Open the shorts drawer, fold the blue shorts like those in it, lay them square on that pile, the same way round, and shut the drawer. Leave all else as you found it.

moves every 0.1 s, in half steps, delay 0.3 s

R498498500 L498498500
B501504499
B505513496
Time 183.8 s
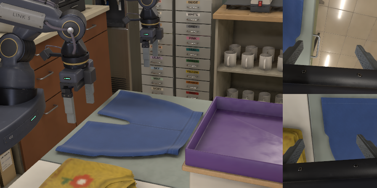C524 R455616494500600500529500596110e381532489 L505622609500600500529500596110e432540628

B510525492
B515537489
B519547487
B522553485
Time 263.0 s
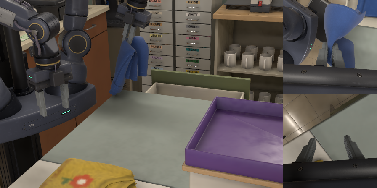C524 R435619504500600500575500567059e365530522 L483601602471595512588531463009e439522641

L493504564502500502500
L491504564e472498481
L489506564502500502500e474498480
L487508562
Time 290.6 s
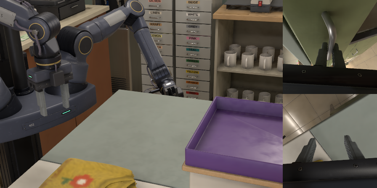C524 R435619504500600500575500567059e365530522 L530670591526534410516591539010e486594691

L492502492
L492502490
L492502490
L492502490
L492502490
L492502490
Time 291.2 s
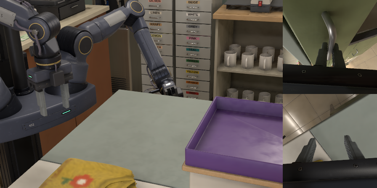C524 R435619504500600500575500567059e365530522 L530670590526534410516591539010e486594691

L490502490
L492502490
L492502490
L492502490
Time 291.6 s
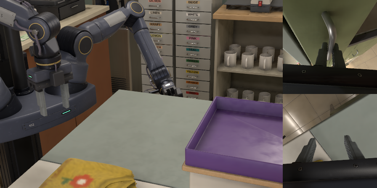C524 R435619504500600500575500567059e365530522 L529670588526534410516591539010e486595691

L490502490
L492502490
L492502490
L492502490
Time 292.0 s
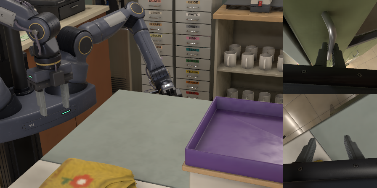C524 R435619504500600500575500567059e365530522 L529670587526534410516591539010e487596691

L490502490
L490502490
L490502486
hold
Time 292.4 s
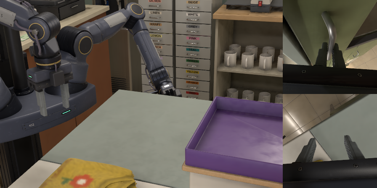C524 R435619504500600500575500567059e365530522 L528670586526534410516591539010e487597691

L496500500500500500500
hold
hold
hold
